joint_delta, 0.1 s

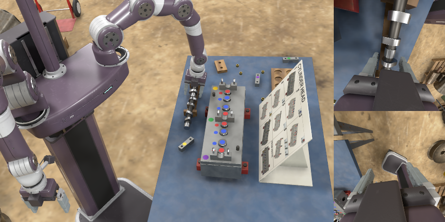R joints 33 17 38 118 1 7 18, 283 -333 231, 1 0 -100, -79 -61 0, 94. L joints 67 66 32 73 -22 18 -105, 168 509 28, -17 -10 -98, -85 -50 19, 61. Torso joints 902. Base. Camera 1046 -472 1196, -53 48 -69, 75 65 -12

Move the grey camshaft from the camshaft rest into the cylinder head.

R500500500500500500500500 L499500500500501501500463 B500500500
